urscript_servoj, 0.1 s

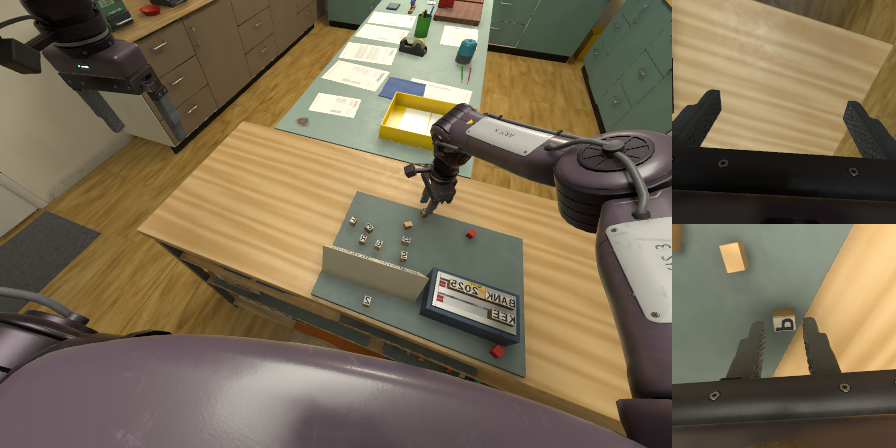R joints 90 8 -127 44 -62 26 -156, 635 -165 64, 0 0 -100, 95 31 0, 33. L joints -9 139 13 101 -77 47 116, 433 399 396, 0 0 -100, 0 100 0, 110. Torso joints 823. Base. Camera 126 15 662, 54 10 -83, 19 -98 0
servoj([1.5756, 0.1483, -2.2207, 0.7675, -1.0873, 0.4511, -2.7237]) # right
rq_move(179) # right
servoj([-0.1611, 2.4314, 0.2214, 1.7571, -1.3395, 0.8222, 2.0325]) # left
rq_move(0) # left
set_torso([0.823])
set_base([0.000, 0.000, 0.0000])

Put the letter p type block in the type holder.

servoj([1.5437, 0.1285, -2.2340, 0.7221, -1.0714, 0.4599, -2.7242]) # right
set_base([0.000, 0.000, -0.0001])
